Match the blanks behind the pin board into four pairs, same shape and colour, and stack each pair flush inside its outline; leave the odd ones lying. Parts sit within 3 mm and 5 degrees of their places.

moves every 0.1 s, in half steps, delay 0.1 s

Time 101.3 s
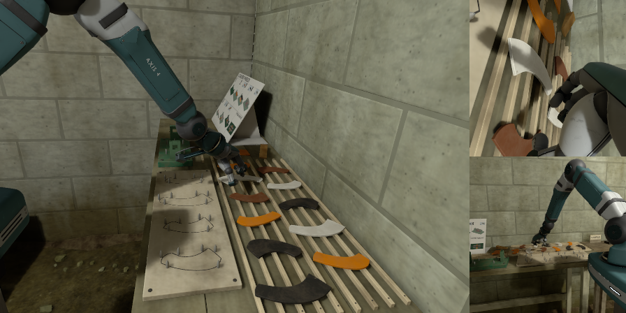C522 R511594431550585483535499594025t516519606i517574608m506544574e429482380

B480500499
hold
hold
hold
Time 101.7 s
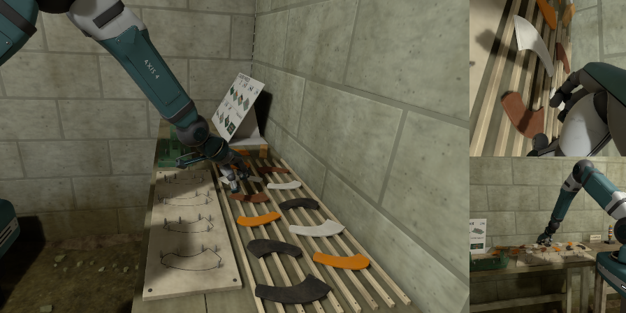C522 R512594423550585483535499594025t516519606i517574608m506544574e431482371

R500500500
hold
hold
hold
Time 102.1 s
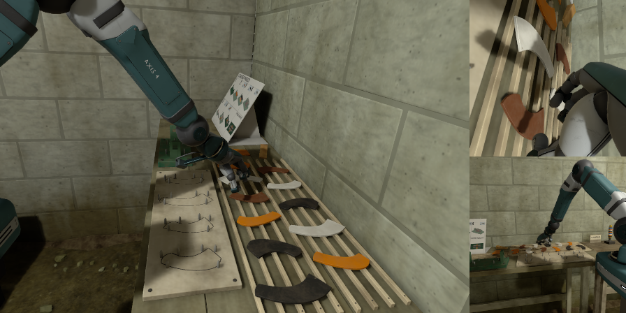C522 R512594424550585482535499594025t516519606i517574608m506544574e431482371

R500514500499496496500
R501530502498494493500
R501544504496492493500
R501544504496492493500
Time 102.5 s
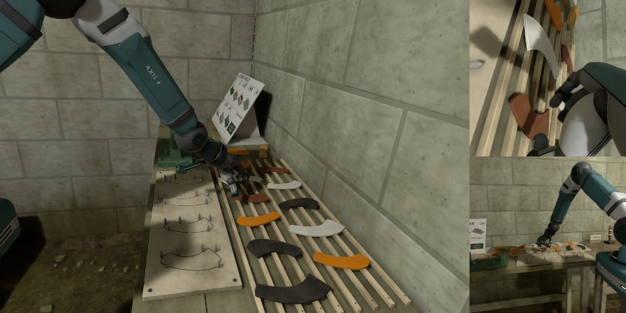C522 R512598424553583483532499595025t516519606i517574608m506544574e432483372

R501534502499496494500
R500520500
R500508500
Rt502500501
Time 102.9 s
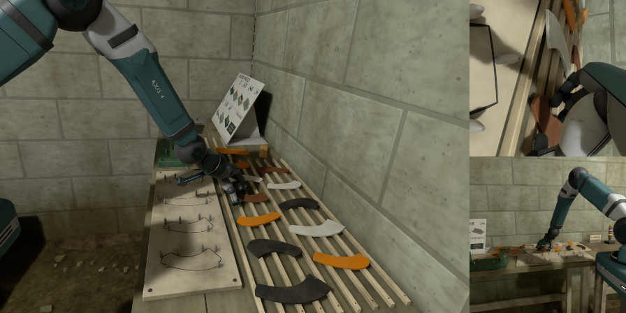C522 R513604425556581484530499595025t516519606i517574608m506544574e436488375

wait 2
R500502500t501504500i500495500
R500500500
Rt501504500i501495500
Ri501495500
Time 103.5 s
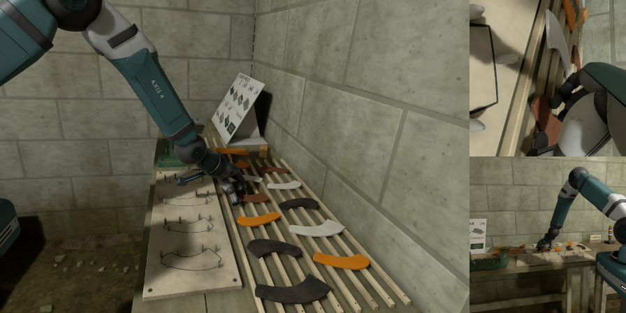C522 R513604425556581483530499595021t516521606i517571608m506544574e436488375

R502500500501504504500
R502500499504508511500t501503500
R504500499505514515500t501503500
R506500499508516518500t501503500
